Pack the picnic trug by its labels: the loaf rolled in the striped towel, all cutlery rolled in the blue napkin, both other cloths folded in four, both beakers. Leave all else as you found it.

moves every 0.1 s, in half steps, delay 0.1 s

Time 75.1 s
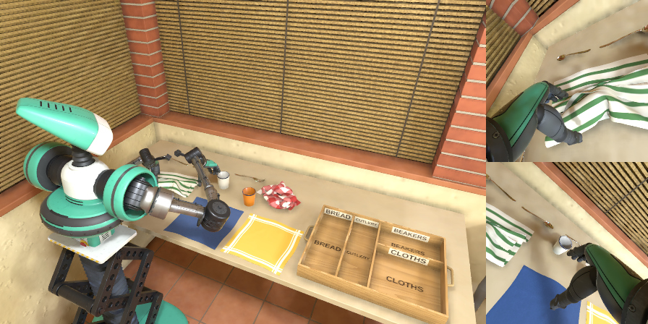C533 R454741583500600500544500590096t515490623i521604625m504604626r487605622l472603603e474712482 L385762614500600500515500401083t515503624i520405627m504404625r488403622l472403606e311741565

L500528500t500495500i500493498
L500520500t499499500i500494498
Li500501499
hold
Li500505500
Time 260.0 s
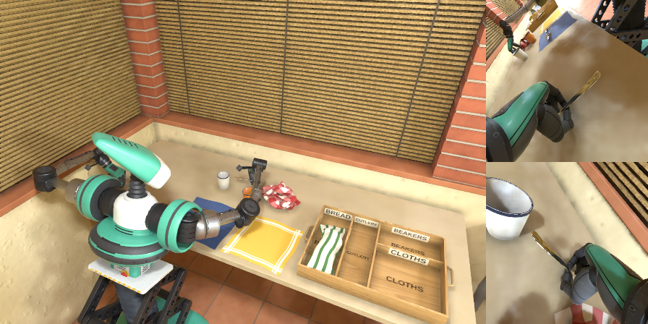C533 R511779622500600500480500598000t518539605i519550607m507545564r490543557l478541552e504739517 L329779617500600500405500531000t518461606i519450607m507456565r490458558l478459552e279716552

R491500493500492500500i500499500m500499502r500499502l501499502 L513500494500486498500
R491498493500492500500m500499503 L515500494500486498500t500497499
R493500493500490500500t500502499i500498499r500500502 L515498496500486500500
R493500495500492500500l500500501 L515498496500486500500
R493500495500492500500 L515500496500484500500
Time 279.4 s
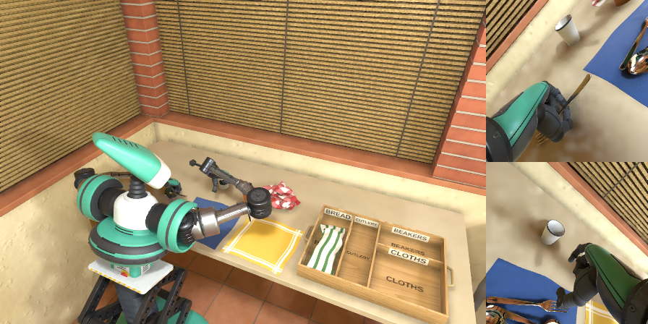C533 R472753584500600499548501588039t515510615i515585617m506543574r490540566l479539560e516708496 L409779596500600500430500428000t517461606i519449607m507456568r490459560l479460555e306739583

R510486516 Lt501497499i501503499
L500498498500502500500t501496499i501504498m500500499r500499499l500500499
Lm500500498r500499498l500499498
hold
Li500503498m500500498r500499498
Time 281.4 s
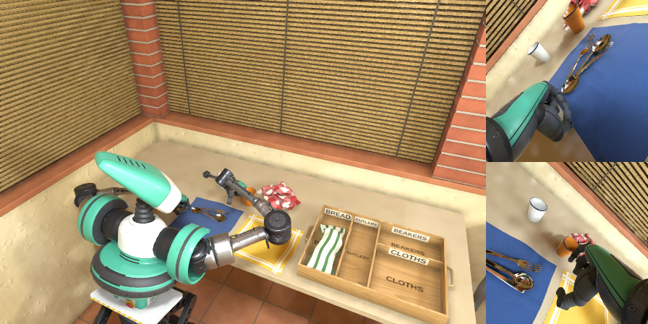C533 R489750553500600500545500589039t515510615i515585617m506543574r490540566l479539560e530708463 L424779563500600500428500431000t518461606i519450607m507456565r490457558l478459552e321739550

Lt500498499i500502499
Lm500500501r500501501l501500501
Lt500499499i500501499m500500502
Lr500501502l501501502
Lm500500502
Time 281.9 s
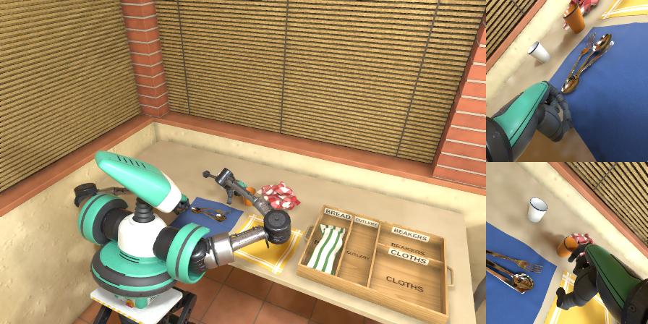C533 R489750553500600500545500589039t515510615i515585617m506543574r490540566l479539560e530708463 L424779563500600500428500431000t517461606i519449608m507456566r490458559l479459553e321738550

hold
hold
L497482508500502500500r500500501l500500501
L491466517500504500500t500499500i500499500m499500502r500500502l500500502
L481462531500506500500t500505500i499492500m499500505r500501505l500501504
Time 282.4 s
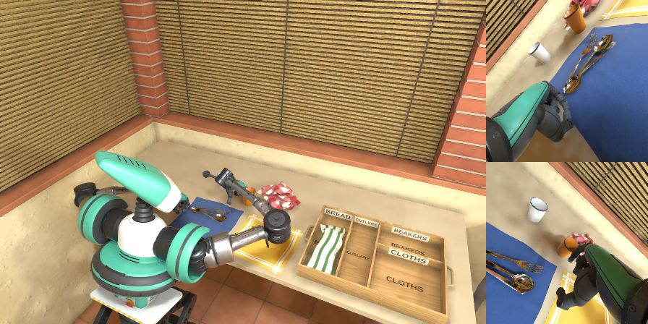C533 R489750553500600500545500589039t515510615i515585617m506543574r490540566l479539560e530708463 L423776564500600500427500432000t517461606i519449608m507456568r490459561l479460555e320737550

L471470542t500502500i499494500m500500505r500501505l500501504
L464484551498502498500t500507500i499491500m500501504r500501503
L461496557498502498500t500503501i499495501m500500502r500500502
L458502560t500506500i499493500l500500501
L458504560t500503500i499496500
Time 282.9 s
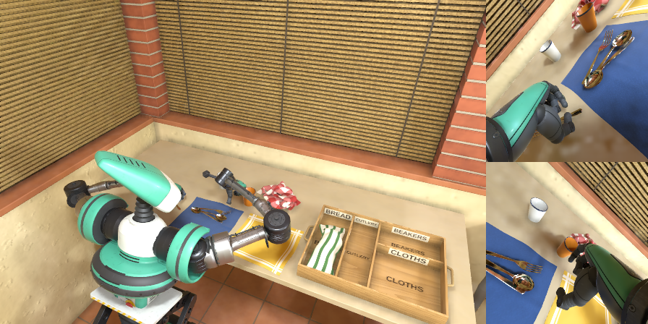C533 R489750553500600500545500589039t515510615i515585617m506543574r490540566l479539560e530708463 L415772576500600500425500434004t517467606i518439608m506457574r490460566l479461559e314732546

L456504560t500505501i499496500
L458502558500502500500t500503500i500497500
L466502549t500503500
L476502535
L485502518
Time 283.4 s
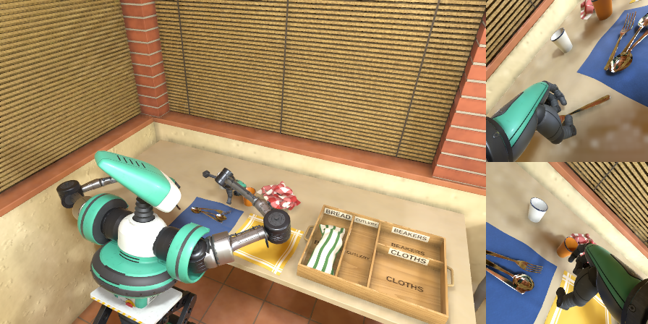C533 R489750553500600500545500589039t515510615i515585617m506543574r490540566l479539560e530708463 L405773591500600499424500435013t517472606i518433608m506456574r490460566l478461560e308729542

L495500505
hold
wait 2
L502510502502504500500
L503522507502508500500
L503528507
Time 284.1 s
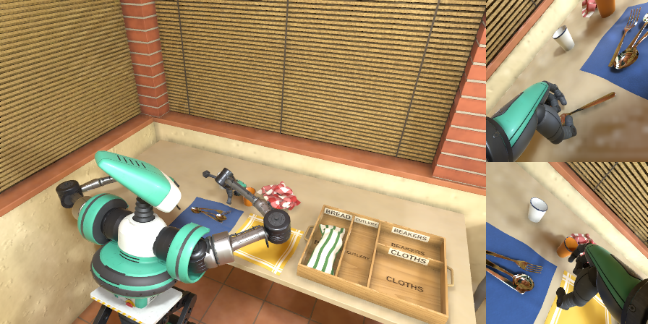C533 R489750553500600500545500589039t515510615i515585617m506543574r490540566l479539560e530708463 L404775592500600500423500436013t517473606i518433608m506456574r490460566l478461560e308730542

L501528504500504500500
L500528502
L500526500500502500500
L500516500
hold
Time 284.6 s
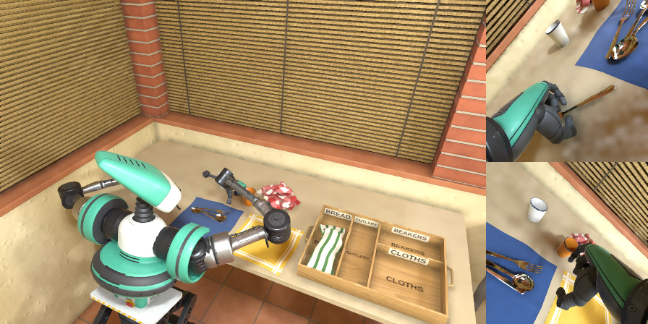C533 R489750553500600500545500589039t515510615i515585617m506543574r490540566l479539560e530708463 L405782593500600500421500438013t517473606i518433608m506456574r490460566l478461560e309731542

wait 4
L500500500
L500502500
L500504500
hold
L500502498
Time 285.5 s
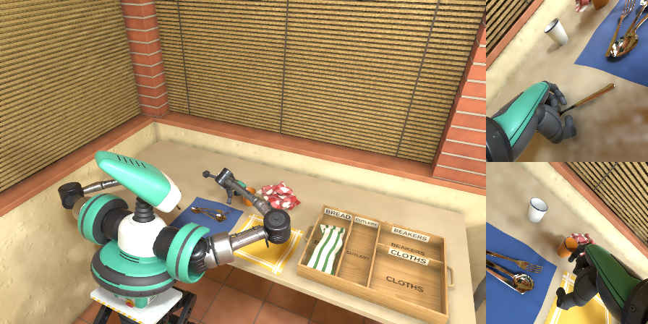C533 R489750553500600500545500589039t515510615i515585617m506543574r490540566l479539560e530708463 L405783593500600500421500438013t517473606i518433607m506456574r490460566l478461560e309731542

L500504498
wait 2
Lt500495501i500504501
hold
L498502500t500496500i500504500
Lt500498500i500505500
hold
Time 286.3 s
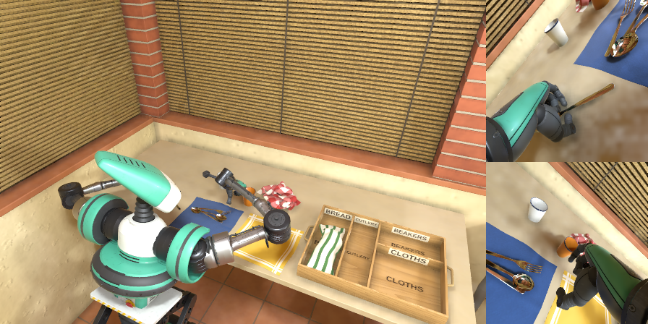C533 R489750553500600500545500589039t515510615i515585617m506543574r490540566l479539560e530708463 L405783593500600500421500438007t517469607i518437608m506456574r490460566l478461560e309732542

Lt500498500i500504500
Lt500498500i500504500
Lt500497500i500504500
Lt500497500i500504501
Lt500497500i500504501
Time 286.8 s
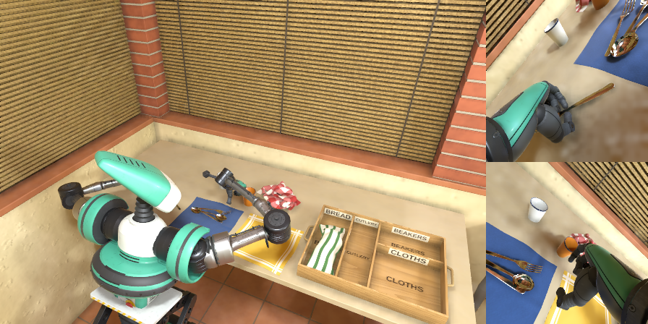C533 R489750553500600500545500589039t515510615i515585617m506543574r490540566l479539560e530708463 L405783593500600500421500438001t517465606i519443607m506456574r490460566l478461560e309731542

Lt500497500i500504500
Lt500502500
Lt501500499i501502499r500500499l501500499
Lt501498498i501503498m500500497r500500497l501500497
Lt501496498
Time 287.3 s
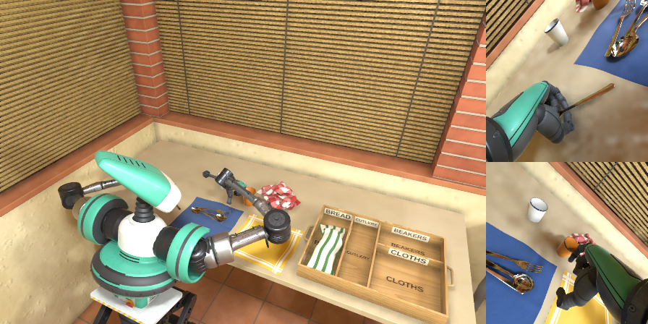C533 R489750553500600500545500589039t515510615i515585617m506543574r490540566l479539560e530708463 L405783593500600500421500438000t518465606i519446607m506456574r490460566l479461559e309731542

Lt500496498i500503499m500500497r500500497l501500497
L500500498m500500497r500500497l500500497
Lm500500497
Li500502500m500500497r499500497l500499498
L500496500t500498500m500500497r499500497l500499498
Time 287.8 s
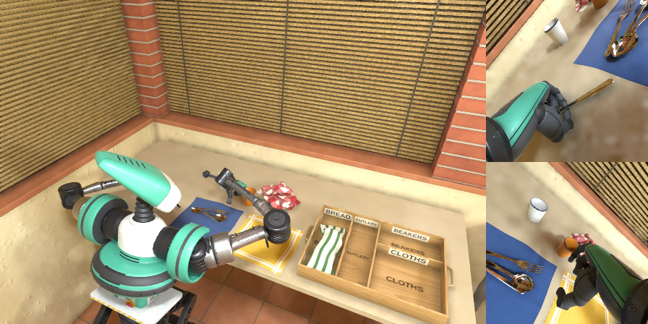C533 R489750553500600500545500589039t515510615i515585617m506543574r490540566l479539560e530708463 L405783593500600500421500438000t518461605i519448606m506456568r490460561l479461554e309732542

L500492498m500500497r500499498
L503486496i500502499r500499498l500499499
L504486490502502500500t500497499m500499498l500499499
L507488483i500503499r500499499
L510494477500502500500
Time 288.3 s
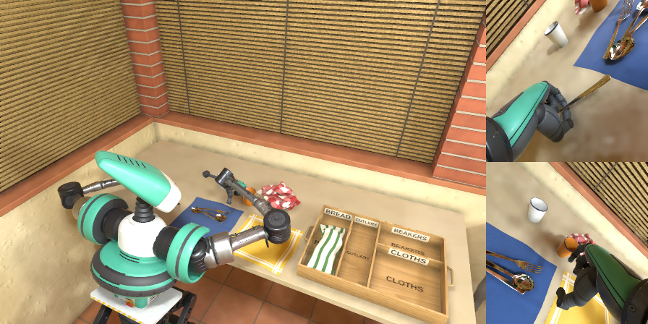C533 R489750553500600500545500589039t515510615i515585617m506543574r490540566l479539560e530708463 L405781592500600501421500439000t518461605i519449607m506456565r490459558l478459552e309731542

L512496474r500499499
L513498472500502500500
L513500470500504500500
L511500469
L513500470500504500500
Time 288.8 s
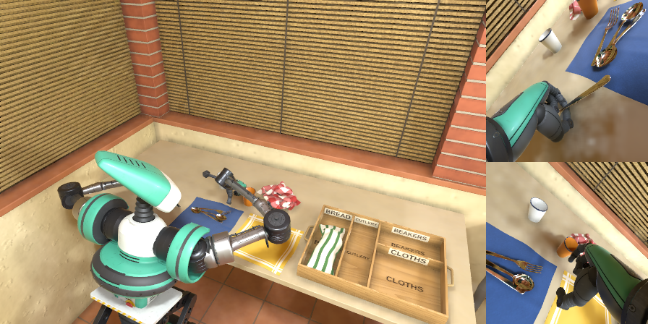C533 R489750553500600500545500589039t515510615i515585617m506543574r490540566l479539560e530708463 L409780584500600500419500441000t517461605i519449607m506455564r490458557l478459552e309731542

L513500472
L513500470500504500500
L511498469
L513498470500502500500
L513498472498502500500
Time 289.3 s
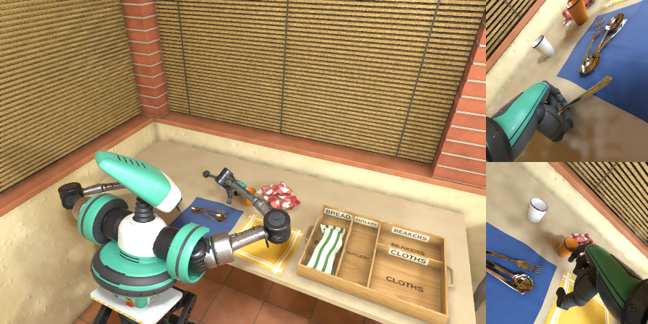C533 R489750553500600500545500589039t515510615i515585617m506543574r490540566l479539560e530708463 L411780577500600501418500443000t517461605i519449607m506455564r490458557l478459552e309732542

L514500474
L516500474500500500500
L518500475500496500500
L520498475500492500500
L520498475500490500500
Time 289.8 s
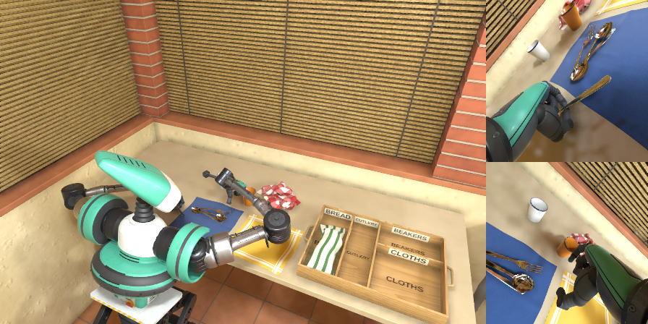C533 R489750553500600500545500589039t515510615i515585617m506543574r490540566l479539560e530708463 L416780569500600500419500441000t517461605i519449607m506455564r490458557l478459552e312735544

L522498477500490500500
L522498477500488500500
L522498479500488500500
L522498479500490500500
L522498479500490502500
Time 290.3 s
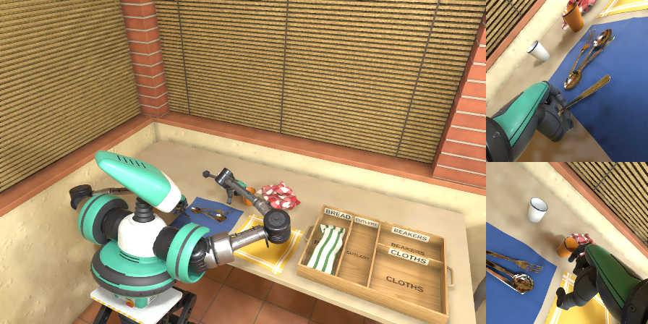C533 R489750553500600500545500589039t515510615i515585617m506543574r490540566l479539560e530708463 L422780564500600500426500433000t517461605i519449607m506455564r490458557l478459552e318739548

L517500482500492502500
L514500486502492500500
L512498488
L510498489500496500500
L505498493e509498506
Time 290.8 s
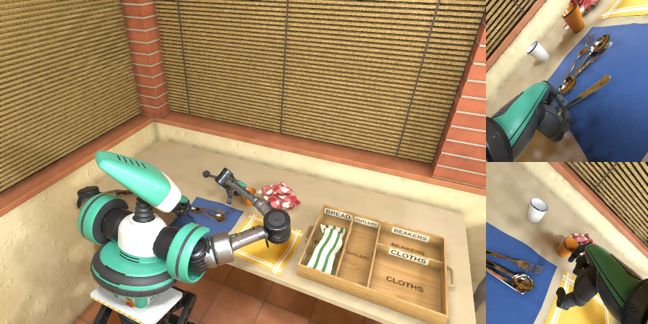C533 R489750553500600500545500589039t515510615i515585617m506543574r490540566l479539560e530708463 L426780560500600501429500429000t517461605i519449607m506455564r490458557l478459552e323743550

L503500496500498500500
hold
hold
hold
L502500498500498500500
L507498497500496500500
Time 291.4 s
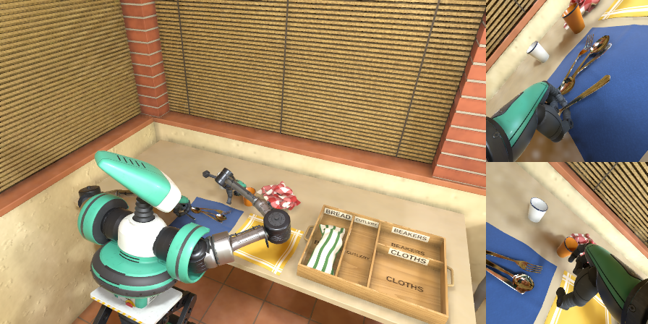C533 R489750553500600500545500589039t515510615i515585617m506543574r490540566l479539560e530708463 L426780560500600501430500428000t517461605i519449607m506455564r490458557l478459552e324743551

L513498494500494500500
L515498494500492500500
L517498493500492500500
L520498491500490500500
L520498491500490500500
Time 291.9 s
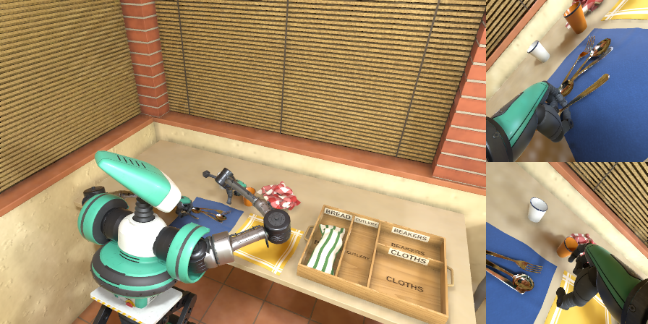C533 R489750553500600500545500589039t515510615i515585617m506543574r490540566l479539560e530708463 L430780558500600500435500424000t517461605i519449607m506455564r490458557l478459552e331746553

L520498491500490500500
L520498491500490500500
L520500491500490500500
L520500491500490500500
L522498491500488500500
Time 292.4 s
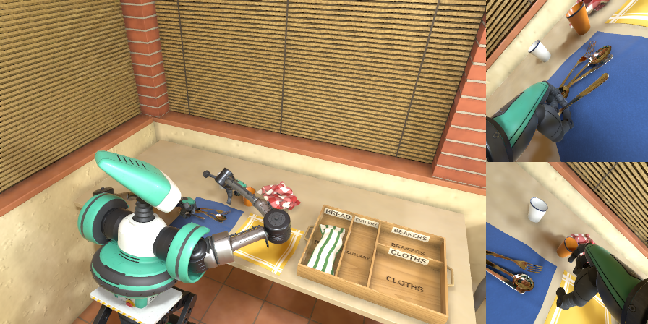C533 R489750553500600500545500589039t515510615i515585617m506543574r490540566l479539560e530708463 L435780556500600500443500418000t517461605i519449607m506455564r490458557l478459552e340749556

L522498491500488500500
L521498493500490500500
L521498493500490500500
L521498493500490500500
L521498495500490500500e536500506
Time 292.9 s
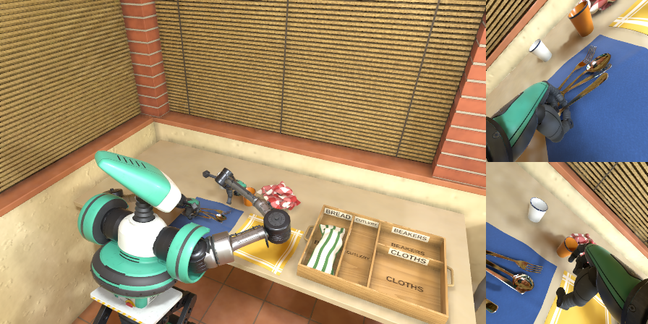C533 R489750553500600500545500589039t515510615i515585617m506543574r490540566l479539560e530708463 L440779555500600500450500413000t517461605i519449607m506455564r490458557l478459552e348751557

L523498496500490500500
L523498496500490500500
L523498496500490500500
L521498495500490500500
L521498495500490500500
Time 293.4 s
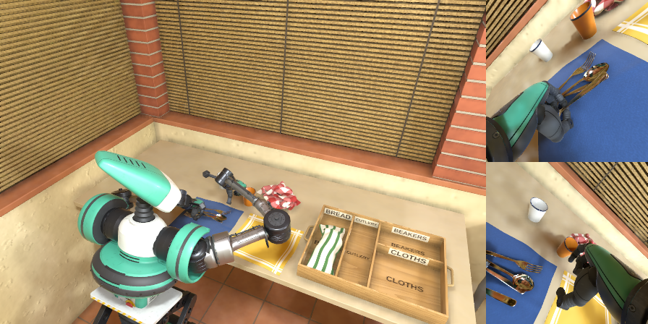C533 R489750553500600500545500589039t515510615i515585617m506543574r490540566l479539560e530708463 L447779553500600500459500409000t517461605i519449607m506455564r490458557l478459552e359752558

L521498497500490500500
L519498497500490500500
L517500497500492500500
L515500496500494500500
L511498498500496500500
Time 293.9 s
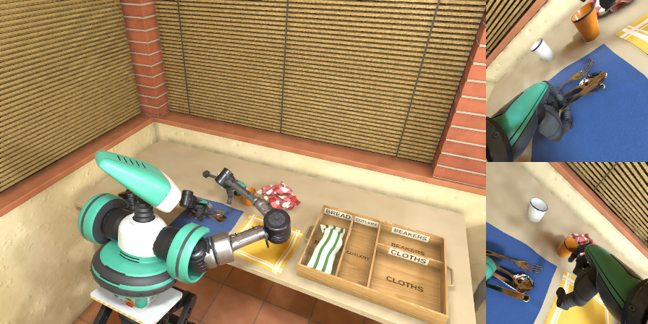C533 R489750553500600500545500589039t515510615i515585617m506543574r490540566l479539560e530708463 L452779553500600499467499406000t517461605i519449607m506455564r490458557l478459552e366753557

L509498497500496500500
hold
hold
hold
L500500500502498498500
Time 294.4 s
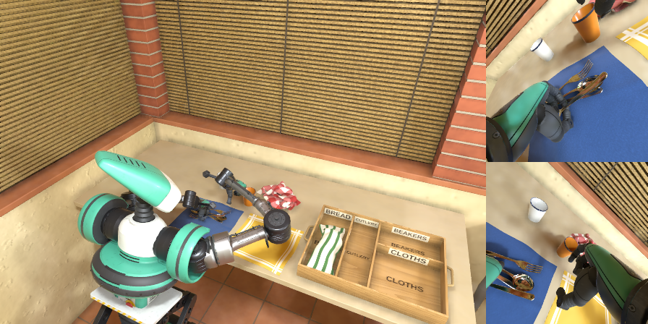C533 R489750553500600500545500589039t515510615i515585617m506543574r490540566l479539560e530708463 L453779552500600499469499405000t517461605i519449607m506455564r490458557l478459552e368753557

L500502500502494498500
hold
hold
hold
Lt500499500i500501499m500500501r500500501
Lt500505502i499493500m500499503r500500503l501501503
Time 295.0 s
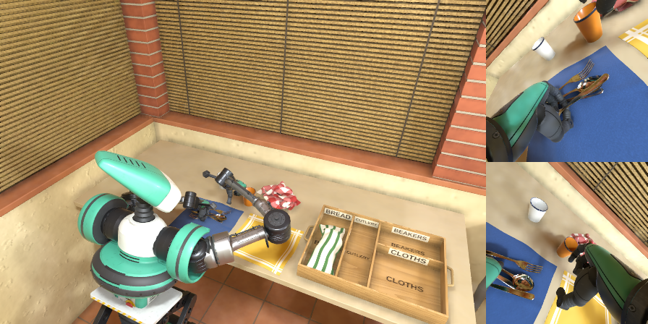C533 R489750553500600500545500589039t515510615i515585617m506543574r490540566l479539560e530708463 L453779552500600500472500404000t517461605i519449607m506455564r490458557l478459552e369754557

Lt500512502i498484501m500501507r500501504l500501503
Lt500513499i498482500m500501509r500502507l500501506
Lt499511500i498485500m500501506l500501505
Li499490499m500500504r500501504
Lt500503501i499493500
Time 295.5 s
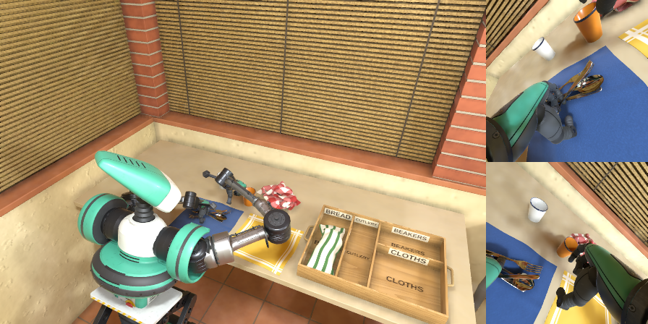C533 R489750553500600500545500589039t515510615i515585617m506543574r490540566l479539560e530708463 L453779552500600500472500404018t517475606i517428607m506456574r490460565l478461559e369754557

hold
Li500499500
Li500501500
Li500502500
Li500503501
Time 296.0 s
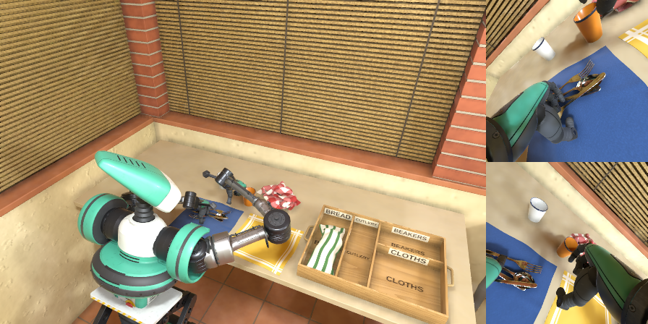C533 R489750553500600500545500589039t515510615i515585617m506543574r490540566l479539560e530708463 L453779552500600500472500404021t517477607i516426607m506456575r490460566l478461559e369754557

Li500503501
Li500503500
hold
hold
hold
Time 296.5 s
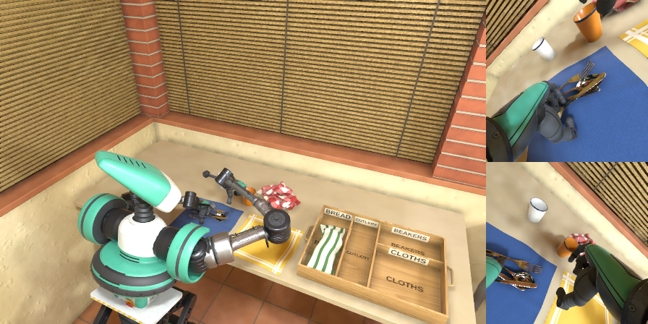C533 R489750553500600500545500589039t515510615i515585617m506543574r490540566l479539560e530708463 L453779552500600500472500404019t517476607i517429607m506456575r490460566l478461559e369754557

hold
R500494500 L500494500
R498480498e500510502 L500482500e501502484
R498464498502500498500e496508501 L498466498502500500500e499498469
R499450496e492496499 L498452498e498486461
R499444496e490488500 L498444498502500498500e500478464
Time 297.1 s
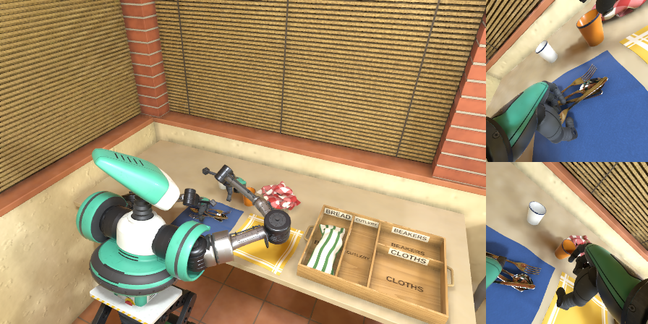C533 R489745553501600501545499589039t515510615i515585617m506543574r490540566l479539560e530709463 L453774553500600501472501404019t517476607i517429607m506456575r490460566l479461559e369754554

R500448498e488482500 L500448498e499474467
R502454500e488480498 L500454500e499472469
R502458502e488476498 L500458500e498468471
R500460500e488474496 L500460500e498466473
R498460500e488474496 L498460500e498466475
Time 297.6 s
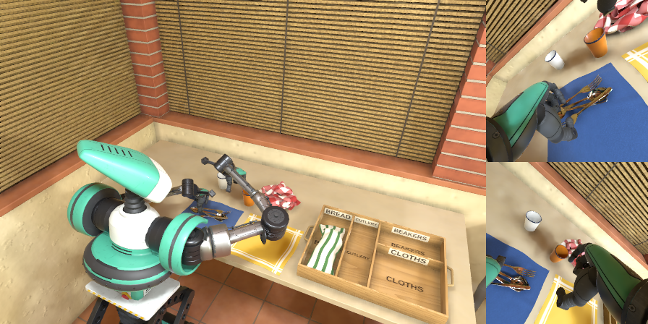C533 R489730553501600500545499589039t515510615i515585617m506543574r490540566l479539560e526703462 L453760552501600502472502404019t517476607i517429607m506456575r490460566l479461559e369745544

R498462500e488476498 L498460500e498468475
R502462500e488476498 L500460500e500468474
R502462500e488476498 L500462500e500468474
R500460500e486480500 L500462500500500500500e502470472
R500464500e486486502 L500464498498500502500e505476468
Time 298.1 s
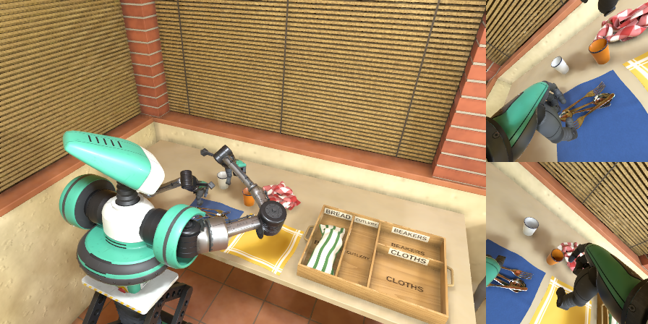C533 R489720553501600500545499589039t515510615i515585617m506543574r490540566l479539560e523697462 L453749553501600501472502404019t517476607i517429607m506456575r490460566l479461559e368737537

R500472500498500500500e484490501 L500470500e503480466
R502486502e486500502 L500484500e501490466
Re489510502 L500498500e502502474
R500502500500500502500
hold
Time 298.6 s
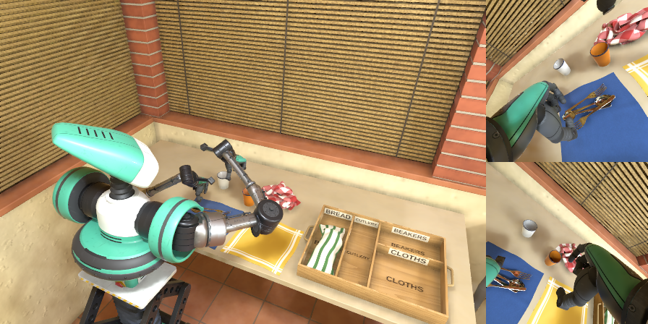C533 R489717553501600499545500589039t515510615i515585617m506543574r490540566l479539560e520696462 L453746552500600500472500404019t517476607i517429607m506456575r490460566l479461559e369734531

hold
hold
Lt500501500i500499502
Lt500505507i499493510m499500509r500500503l501500501
Lt502517516i501480517m498488532r499501521l501503511
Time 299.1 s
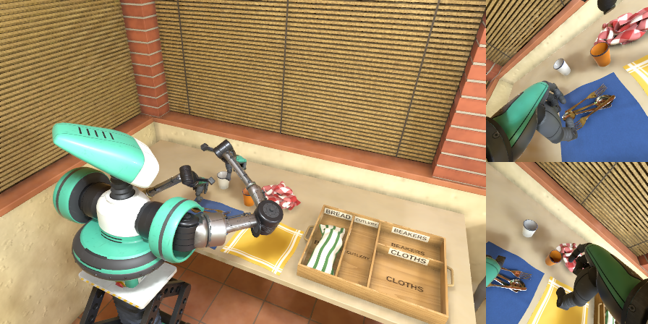C533 R489717553500600499545501589039t515510615i515585617m506543574r490540566l479539560e520697462 L453746552500600501472501404019t517477607i517429609m506456575r490460566l479461559e369735531

Lt499527516i502474514m498459547r497476549l499493536
Lt499529508i504475505m498446538r496450552l495462547
Lt498519501i504486500m500454517r498437532l491435530
Lt498508499m500473502r500455508l494449510
Lt499504500i501498500m500487500l498472495
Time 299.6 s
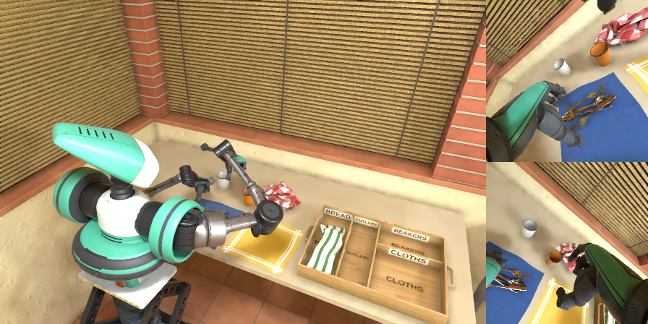C533 R489717553500600499545501589039t515510615i515585617m506543574r490540566l479539560e520697462 L453746552500600501472501404096t516510623i521395624m504400625r487401623l472406607e369735531

Lt499502500m500494500r500492498l501491496
Lr500496499l500493496
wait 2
Rm500500501
Rt501496504i501505505m500501510r500499503l500499500
Rt502489507i503513508m499508529r499500521l501496510
